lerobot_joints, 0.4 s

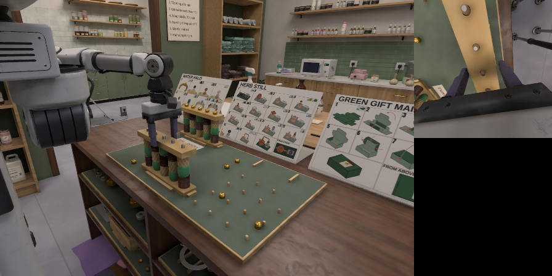R joints -83 103 75 143 70 88 29, 518 39 157, 0 -1 -100, -100 0 0, 64. Torso joints 605. Base. Camera 137 -560 431, 64 68 -36, 73 -69 1
{"j1.pos": -82.9, "j2.pos": 103.2, "j3.pos": 74.5, "j4.pos": 142.9, "j5.pos": 69.8, "j6.pos": 88.1, "j7.pos": 28.6, "grip.pos": 58, "t1.pos": 605.4, "forward.pos": 0.0, "left.pos": 0.0, "turn_left.pos": 0.0}

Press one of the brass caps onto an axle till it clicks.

{"j1.pos": -83.6, "j2.pos": 103.8, "j3.pos": 71.8, "j4.pos": 142.2, "j5.pos": 67.3, "j6.pos": 89.4, "j7.pos": 29.6, "grip.pos": 33, "t1.pos": 605.4, "forward.pos": 0.1, "left.pos": 0.0, "turn_left.pos": 0.0}
